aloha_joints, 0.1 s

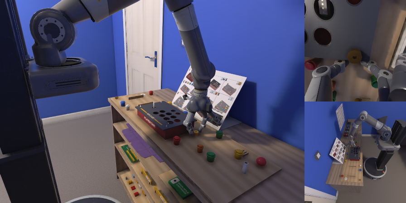R joints 15 56 -2 99 -4 29 -26, 579 -153 38, 0 0 -100, 100 -1 0, 31, tips 0 -29 176, 30 122 160, 0 26 178, -30 124 157. Torso joints 870. Base. Camera -5 -688 477, 49 79 -36, 85 -53 1
[0.261, 0.985, -0.032, 1.732, -0.062, 0.498, -0.455, 0.21, 0.000, -0.029, 0.176, 0.030, 0.122, 0.160, 0.000, 0.026, 0.178, -0.030, 0.124, 0.157, 0.870, 0.000, 0.000, 0.000]

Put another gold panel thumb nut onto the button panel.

[0.265, 0.990, -0.029, 1.732, -0.059, 0.488, -0.456, 0.15, 0.000, -0.024, 0.176, 0.030, 0.125, 0.156, 0.000, 0.021, 0.178, -0.030, 0.124, 0.158, 0.870, 0.000, 0.000, 0.000]
